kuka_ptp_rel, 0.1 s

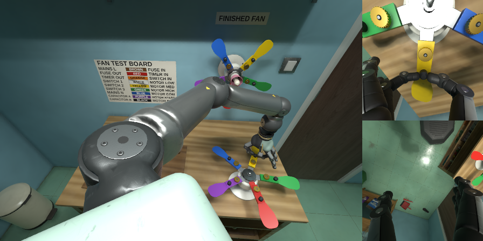R joints -37 144 47 102 -75 38 54, 522 -270 459, 0 0 -100, 0 100 0, 126, tips 0 -75 145, 23 74 147, 0 74 147, -23 74 147. L joints 81 36 -101 60 -69 2 57, 635 333 117, 3 -2 -100, -54 84 -3, 12, tips 0 17 129, 23 -90 138, 0 -12 131, -23 -90 138. Torso joints 877. Base. Head 64 42. Camera 93 75 790, 32 66 -67, 90 -44 0

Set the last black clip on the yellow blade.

L: PTP_REL {A1 -0.18, A2 -0.10, A3 -0.03, A4 -0.22, A5 0.18, A6 0.00, A7 -0.11}
L: GRIP(0.0)
